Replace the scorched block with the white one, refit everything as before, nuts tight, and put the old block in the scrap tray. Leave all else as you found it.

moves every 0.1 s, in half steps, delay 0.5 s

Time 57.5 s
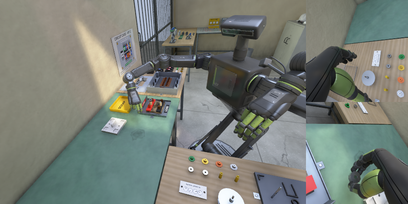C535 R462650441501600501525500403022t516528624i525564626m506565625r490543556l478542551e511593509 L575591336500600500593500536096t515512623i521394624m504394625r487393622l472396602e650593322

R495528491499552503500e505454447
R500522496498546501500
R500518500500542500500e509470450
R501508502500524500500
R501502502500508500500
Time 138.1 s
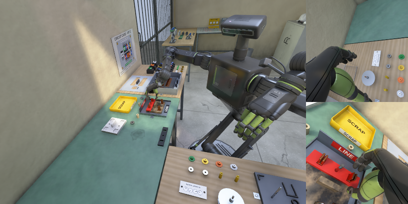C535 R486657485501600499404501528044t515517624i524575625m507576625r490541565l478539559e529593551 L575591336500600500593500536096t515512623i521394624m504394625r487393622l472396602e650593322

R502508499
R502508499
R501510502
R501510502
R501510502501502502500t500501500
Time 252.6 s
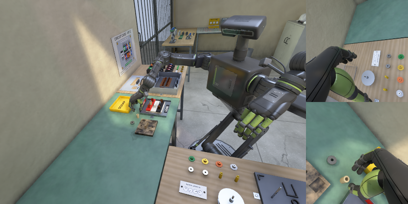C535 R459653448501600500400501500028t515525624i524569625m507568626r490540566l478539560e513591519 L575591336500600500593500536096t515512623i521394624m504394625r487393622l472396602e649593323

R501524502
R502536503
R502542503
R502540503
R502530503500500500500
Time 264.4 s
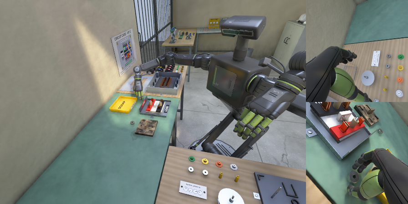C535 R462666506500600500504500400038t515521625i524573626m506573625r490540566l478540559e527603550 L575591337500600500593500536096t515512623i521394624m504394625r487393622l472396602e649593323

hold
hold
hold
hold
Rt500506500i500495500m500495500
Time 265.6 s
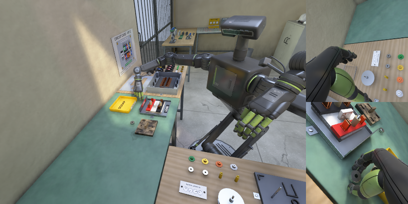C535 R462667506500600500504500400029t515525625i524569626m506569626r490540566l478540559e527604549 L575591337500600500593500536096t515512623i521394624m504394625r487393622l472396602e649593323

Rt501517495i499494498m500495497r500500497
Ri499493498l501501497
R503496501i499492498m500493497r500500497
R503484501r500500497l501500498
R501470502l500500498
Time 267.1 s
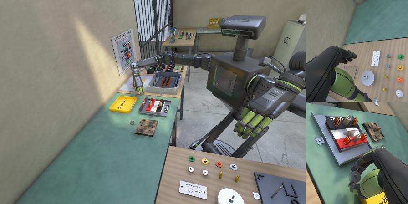C535 R464653504500600500536500407023t515528624i524565626m507565625r490541558l478541553e524600545 L575591337500600500593500536096t515512623i521394624m504394625r487393622l472396602e649593323

R534484448502420499500e483482442
R534488448500420500500e488464446
R533492451500420500500e495454449
R533496454500420500500e496460451
R530506461499420498500e495480458
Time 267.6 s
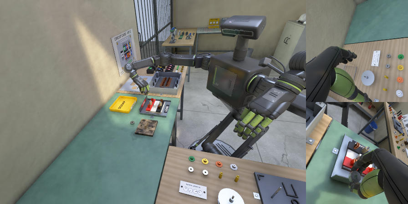C535 R471647492499600500588501453023t515528624i524565626m507565625r490542556l478542551e515596528 L575591337500600500593500536096t515512623i521394624m504394625r487393622l472396602e649593323

R522514470499424498500e497494469
R512514485500454500500e498498482
R503510498
R499508503
R501506502
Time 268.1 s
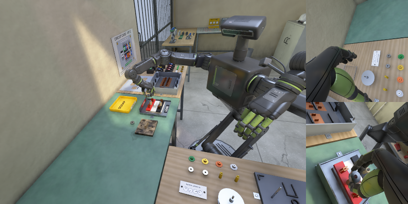C535 R479644478499600500596501528022t515528624i524565626m507565625r490542556l478542551e513587514 L575591337500600500593500536096t515512623i521394624m504394625r487393622l472396602e649593323

R501502502
hold
hold
Rt503515496m499494498r500501500
R504498502500498500500
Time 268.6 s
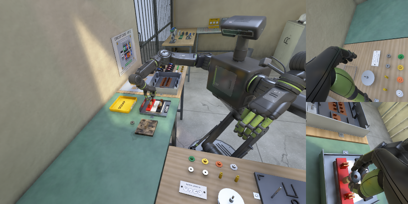C535 R482648474500600500580500560022t515528624i524565626m507565625r490542556l478542551e512587509 L575591337500600500593500536096t515512623i521394624m504394625r487393622l472396602e649593323

R504500502
R504504502
R501506502
R501506502
R501506502t501514496i498491497
R502508503
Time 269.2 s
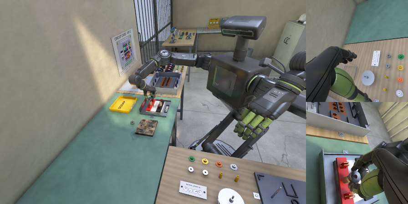C535 R482649474500600501580500560022t516528625i524565626m506565625r490543556l478542551e512587509 L575591336500600500593500536096t515512623i521394624m504394625r487393622l472396602e649593323

R502506503
R501502502
R501502502
hold
Rt500515496i499492498m500495499
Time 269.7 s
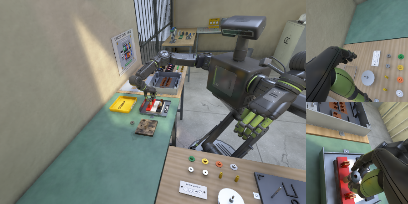C535 R482650474500600501580500560022t516528624i524565626m506565625r490543556l478542551e512588509 L575591336500600500593500536096t515512623i521394624m504394625r487393622l472396602e649593323

R501502502500504500500
R501502502500518500500
R501502502500536500500
R501502502499564498500e503508517
R501502502499590498500
R501502502500602500500
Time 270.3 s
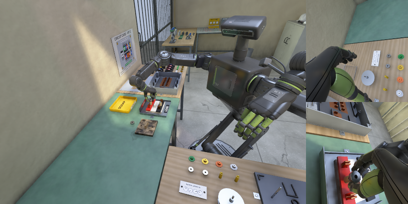C535 R482651474500600501580500560022t516528624i524565625m506564625r490543556l478542551e512588509 L575591336500600500593500536096t515512623i521394624m504394625r487393622l472396602e649593323

R501502502498604501500e514502569
R499500503498604501500
R499500503498606501500
R499500503498606501500e537496595
R499500503498604501500
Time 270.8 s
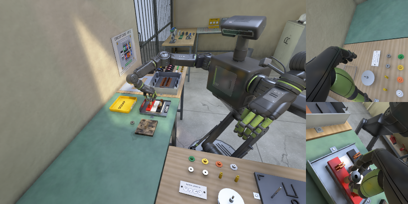C535 R482651474500600501600500508022t515528624i524565625m506565625r490543556l478542551e512591513 L575591336500600500593500536096t515512623i521394624m504394625r487393622l472396602e649593323

R499500503498604501500e552488588
R499498503498602501500
R499498503498596501500
R499498503497588502500e540482546
R499498503498578501500
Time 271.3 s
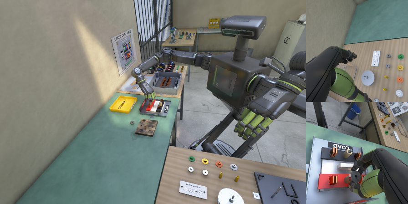C535 R482652474500600501569501428022t514528624i525565625m506565626r490543556l478542551e519590535 L575591337500600500593500536096t515512623i521394624m504394625r487393622l472396602e649593323

R498498501498568501500
R500498500498562501500
R501498502499560498500e510494508
R500498500499562498500e501516506
R500498500500564500500e495528503
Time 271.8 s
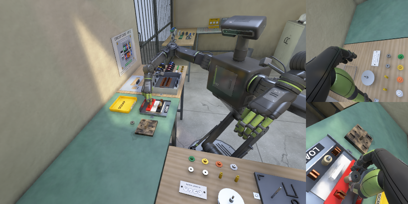C535 R483652475500600501477501403022t515529624i525566625m506565626r490543556l478542551e531587553 L575591337500600500593500536096t515512623i521394624m504394625r487393622l472396602e649593323

R501498502500568500500t503514496i498491497m500494497e488524491
R499498503500580500500e478530483
R500498500500592500500
R500498500500598500500
R500498500500602500500
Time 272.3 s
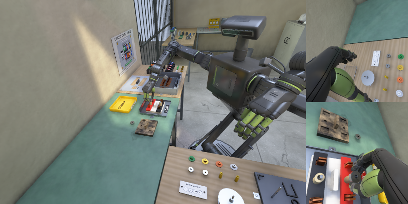C535 R483652475501600500426501432022t514529624i525565625m506565626r490543556l478542551e535585557 L575591337500600500593500536096t515512623i521394624m504394625r487393622l472396602e649593323

R500498500499604498500e448486412
R500500500499604498500e454480406
R501500502502604499500
R503500501501604497500e469492416
R503502501501604497500e479472417
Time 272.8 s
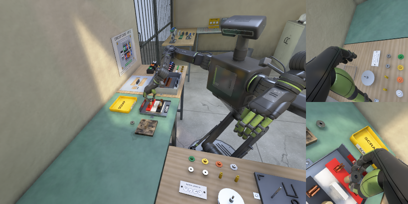C535 R483652475501600500400501508022t515528624i524565625m506565625r490543556l478542551e527590549 L575591337500600500593500536096t515512623i521394624m504394625r487393622l472396602e649593323

R503502501501604497500e486462417
R503500501501604497500e491474428
R501500502499602498500e494488445
R501502502499568498500
R503500501500526500500
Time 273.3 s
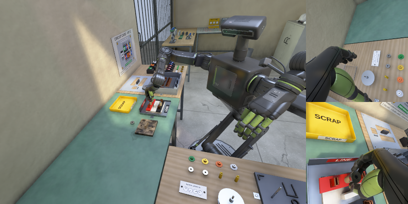C535 R483652474500600499451501587022t514528624i524565625m506565625r490543556l478542551e516587526 L575591337500600500593500536096t515512623i521394624m504394625r487393622l472396602e649593323

hold
hold
R501500502497494499500t502512497i498492498m500495499
R501502502497482499500t501505499i499497499m500498499
R503500501497446499500t500499500i500501500m500501500
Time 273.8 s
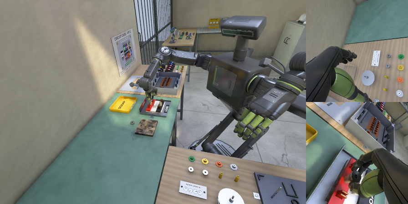C535 R482652474500600500528500596022t515529624i524565625m506565625r490543556l478542551e513581510 L575592336500600500593500536096t515512623i521394624m504394625r487393622l472396602e649593323

R502500499500412500500t499497500i500502500m500503500e511474529
R502498499500396500500t499495500i500504500m500505500
R502496499498392501500t499494500i500504500m500505500r500498503l501498502
R502496499498394501500i499504500m501505500r500497504l500499503e521484569
R503496501498396501500t500498500i499502500r500498506l501498506
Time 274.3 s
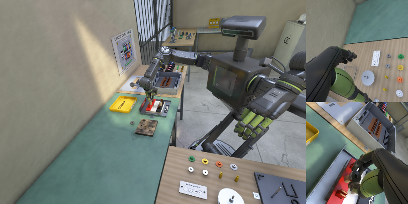C535 R483652474500600500519500598023t516528624i524566625m506565625r490543556l478542551e513581510 L575591337500600500593500536096t515512623i521394624m504394625r487393622l472396602e649593323

R504496502501396502500i499500500m501501500l500499504e529518593
R502496503501396502500i500499500m500499500r500500503
R502498503498396501500r500500502l500500502
R503496505498398501500r500500502e552540595
R502496508501406502500m500499500r500500502
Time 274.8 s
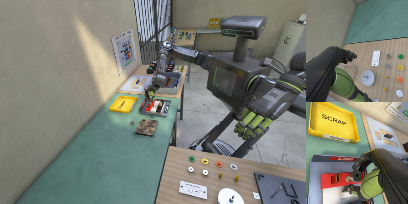C535 R483652473501600500429501570036t515522624i524573625m506573625r490541559l478541553e517576523 L575591336500600500593500536096t515512623i521394624m504394625r487393622l472396602e649593323

R501498506501414502500r500500502l501500501
R500498504498420501500r500500502
R500498504500426500500l500500501
R499498506500432500500l500499501
R498498504500434500500
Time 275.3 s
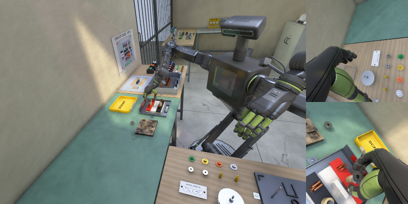C535 R484652474501600500401501488036t515522624i524572625m506573625r490540564l478540558e528583548 L575591337500600500593500536096t515512623i521394624m504394625r487393622l472396602e649593323

R498500504501432502500e496522500
R499498503499432503500e490532495
R500500504500428500500e478542483
R499498503502414499500
R499500503500402500500
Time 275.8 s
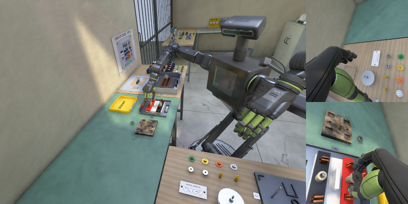C535 R484652474501600501440501420035t515522624i524572625m506572625r490540566l478539559e535588558 L575591337500600500593500536096t515512623i521394624m504394625r487393622l472396602e649593323

R500500500500398500500
R500498500500396500500
R501498502500394500500
R501498502501394502500e456496405
R498498501501394502500
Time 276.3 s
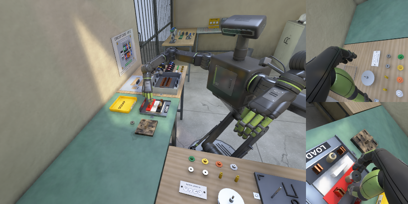C535 R483651475500600501509501400035t515522624i524572625m506572625r490540566l478539559e530596554 L575591337500600500593500536096t515512623i521394624m504394625r487393622l472396602e650593323

R498496501501394502500e469488408
R498498501501394502500
R498498501502394503500e486476431
R498498501502394503500e491466444
R498494501502408503500e497462462
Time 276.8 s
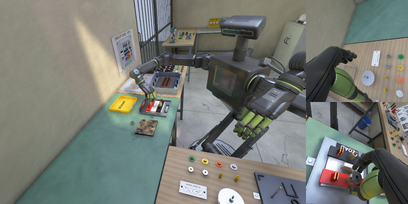C535 R483651475500600499588500453035t515522624i524572625m506572625r490540566l478539559e517598532 L575592337500600500593500536096t515512623i521394624m504394625r487393622l472396602e649593323

R499496503503448501500
hold
hold
hold
hold
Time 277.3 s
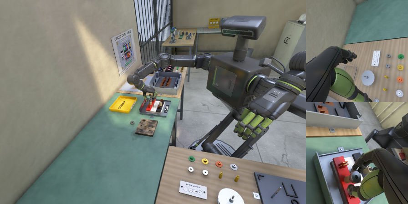C535 R482651474500600499588501548035t515522624i524572625m506572625r490540566l478539559e512593513 L575591336500600500593500536096t515512623i521394624m504394625r487393622l472396602e649593323

hold
R503500501
R503500501
hold
hold
R501498502498502501500t500505500i500495500m500495500
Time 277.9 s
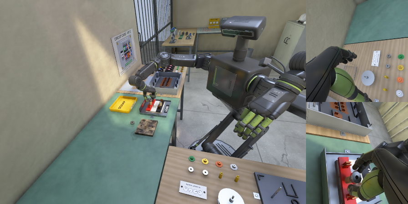C535 R482651475500600500580500560035t515522624i524572625m506572625r490540566l478539559e512591510 L575591337500600500593500536096t515512623i521394624m504394625r487393622l472396602e649594323

hold
R502498503500504500500i500495500m500495500
R502498503500504500500t500504500i500495500m500499500
R499498503500506500500t500504500i500495500
R499498503500510500500t500501500i500499500m500498500
R501498502500520500500t500506498i499497498m500494498r500500499l501500499
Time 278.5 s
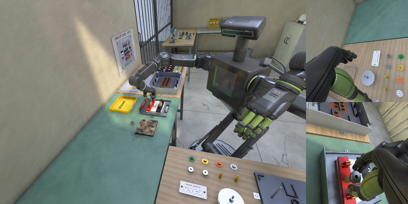C535 R482651474500600500580500560035t515522624i524572625m506572625r490540566l478539559e512591510 L575591336500600500593500536096t515512623i521394624m504394625r487393622l472396602e649594323

R502498503500536500500t501512497i499494498m500491497r500500497l501500497
R502500503498564501500t501513497i499493498e502506522
R502500503498588501500t502513497i499493499m499491497r500500497
R503498505500600500500i499493498m499491497r500500497l501501497
R503498505499602498500t502514496i499492498m499490497e518504571
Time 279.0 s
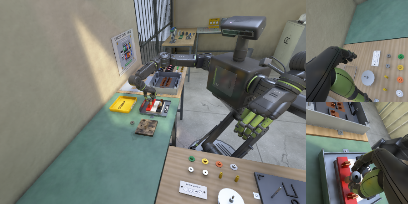C535 R482651475500600500584500555025t515527625i524566626m506568626r490540566l478539559e512591511 L575591336500600500593500536096t515512623i521394624m504394625r487393622l472396602e649594323

R502498503500602500500t502516495r500500497
R502498503498602501500r500500497l500500498e534494589
R502496503498602501500m500490496l500500498
R502496503498602501500
R502496503498602501500t502515496r500501498l500501498e551490583
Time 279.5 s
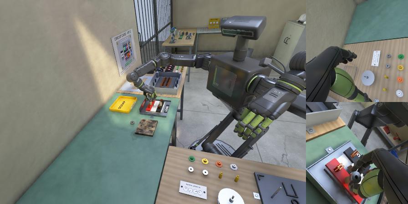C535 R482651475499600500600501493023t515528624i524565625m506567625r490540562l479539556e513594519 L575591337500600500593500536096t515512623i521394624m504394625r487393622l472396602e649594323

R501496502498600501500
R503496501498592501500
R503494501499584503500m499489496r500501499l500501499e537482541
R503494501499576503500
R503494501498570501500e522474517
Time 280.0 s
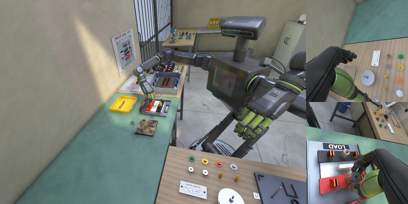C535 R483651475500600501550501414022t515529624i524565625m507567626r490540559l479540553e522593542 L575591337500600500593500536096t515512623i521394624m504394625r487393622l472396602e649594323

R503494501500566500500r499501499e512482509
R503494501500566500500e506502506
R502496499500568500500e497520502
R502494499501570502500
R502494499501576502500
